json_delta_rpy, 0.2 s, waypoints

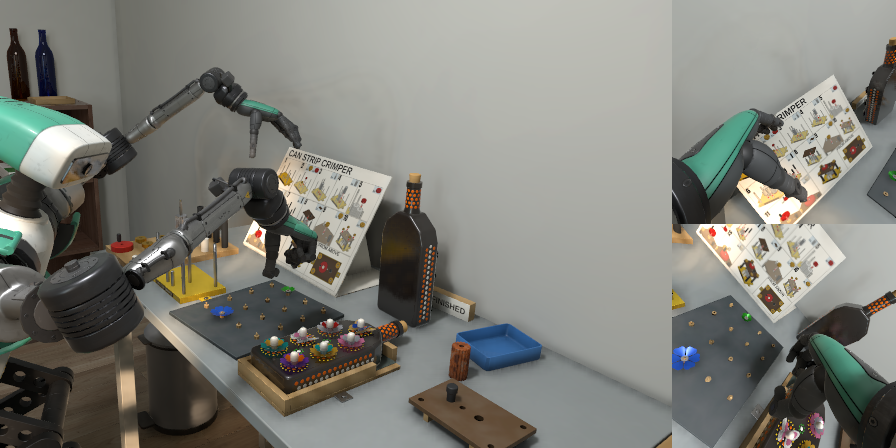R 596 -156 136, 0 0 -100, 79 61 0, 25, tips 17 19 106, 17 75 108, 7 43 74, -10 40 66, -22 39 60. L 666 265 296, 20 -31 -93, -98 -4 -19, 96, tips 15 12 123, 21 -106 124, 4 -106 125, -13 -107 122, -28 -104 102. Base. Camera 354 -1146 555, 31 90 -30, 95 -31 4

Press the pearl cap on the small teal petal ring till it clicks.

{"right": {"position": {"x": -5.0, "y": 22.6, "z": -5.0}, "rotation": {"roll": 0.1, "pitch": -0.2, "yaw": -4.5}, "thumb": {"thumb_x": -0.4, "thumb_y": -0.4, "thumb_z": 0.0}, "index": {"index_x": 0.1, "index_y": -0.3, "index_z": -0.1}, "middle": {"middle_x": 0.0, "middle_y": 0.0, "middle_z": 0.1}, "ring": {"ring_x": 0.0, "ring_y": 0.1, "ring_z": -0.4}, "little": {"little_x": 0.2, "little_y": -0.1, "little_z": -0.5}}, "left": {"position": {"x": -0.2, "y": -0.3, "z": -0.2}}, "base": {"forward": -0.1, "left": 0.0, "turn_left": 0.0}}
